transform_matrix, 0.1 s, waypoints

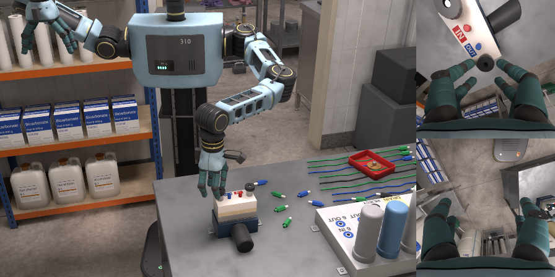R 363 -331 489, 0 0 -100, 0 100 0, 112, tips 19 -66 131, 19 66 131, -19 66 131, -19 -66 131. L 565 135 146, 0 1 -100, 96 -27 0, 35, tips 19 25 131, 19 -26 131, -19 -25 131, -19 25 131. Base. Camera 1599 171 908, -86 -4 -50, -3 100 -2
right matrix: -1.000 0.000 -0.002 0.363 0.000 1.000 0.000 -0.331 0.002 0.000 -1.000 0.489; gripper: 0.112; thumb: 0.019 -0.066 0.131; index: 0.019 0.066 0.131; middle: -0.019 0.066 0.131; ring: -0.019 -0.066 0.131
left matrix: 0.271 0.963 0.000 0.565 0.963 -0.271 0.005 0.135 0.005 -0.001 -1.000 0.146; gripper: 0.035; thumb: 0.019 0.025 0.131; index: 0.019 -0.026 0.131; middle: -0.019 -0.025 0.131; ring: -0.019 0.025 0.131
base: 0.000 0.000 0.000

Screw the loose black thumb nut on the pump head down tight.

right matrix: -1.000 0.000 -0.001 0.363 0.000 1.000 0.000 -0.330 0.001 0.000 -1.000 0.490
left matrix: -0.161 0.987 -0.004 0.572 0.987 0.161 0.004 0.134 0.005 -0.003 -1.000 0.146; index: 0.019 -0.025 0.131; middle: -0.019 -0.024 0.130
